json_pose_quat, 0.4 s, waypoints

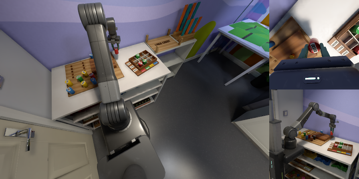R 708 -224 154, 4 -3 -100, -55 -84 0, 40. Base. Camera -107 -31 720, 46 -23 -86, -44 -90 0
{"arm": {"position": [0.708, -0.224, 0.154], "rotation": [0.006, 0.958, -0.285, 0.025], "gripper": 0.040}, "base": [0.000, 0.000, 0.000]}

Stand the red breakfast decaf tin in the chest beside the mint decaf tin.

{"arm": {"position": [0.614, -0.353, 0.151], "rotation": [0.008, 0.958, -0.285, 0.024], "gripper": 0.001}}
